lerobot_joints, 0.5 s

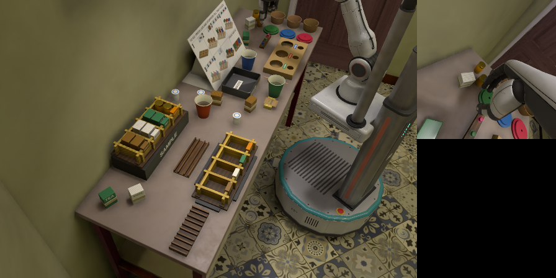R joints -3 29 83 -54 60 58, 756 -59 104, -2 1 -100, 62 -79 -2, 45, tips 22 33 177, 33 100 178, 9 99 178, -14 57 94, -30 55 84. Torso joints 461. Base. Camera -486 1440 1188, 50 -44 -75, -65 -76 1
{"j1.pos": -2.9, "j2.pos": 29.2, "j3.pos": 83.4, "j4.pos": -54.2, "j5.pos": 60.3, "j6.pos": 58.5, "grip.pos": 33, "thumb_x.pos": 21.6, "thumb_y.pos": 33.4, "thumb_z.pos": 177.1, "index_x.pos": 33.4, "index_y.pos": 99.7, "index_z.pos": 178.2, "middle_x.pos": 8.9, "middle_y.pos": 99.5, "middle_z.pos": 178.3, "ring_x.pos": -13.9, "ring_y.pos": 57.3, "ring_z.pos": 93.6, "little_x.pos": -30.3, "little_y.pos": 55.4, "little_z.pos": 84.5, "t1.pos": 460.5, "forward.pos": 0.0, "left.pos": 0.0, "turn_left.pos": 0.0}

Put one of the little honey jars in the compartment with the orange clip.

{"j1.pos": 0.8, "j2.pos": 45.2, "j3.pos": 59.3, "j4.pos": -57.9, "j5.pos": 74.6, "j6.pos": 57.2, "grip.pos": 33, "thumb_x.pos": 21.7, "thumb_y.pos": 33.3, "thumb_z.pos": 177.2, "index_x.pos": 33.3, "index_y.pos": 100.0, "index_z.pos": 177.6, "middle_x.pos": 8.9, "middle_y.pos": 99.5, "middle_z.pos": 178.3, "ring_x.pos": -14.0, "ring_y.pos": 57.3, "ring_z.pos": 93.7, "little_x.pos": -29.9, "little_y.pos": 55.3, "little_z.pos": 83.7, "t1.pos": 460.6, "forward.pos": 0.0, "left.pos": 0.1, "turn_left.pos": 0.0}
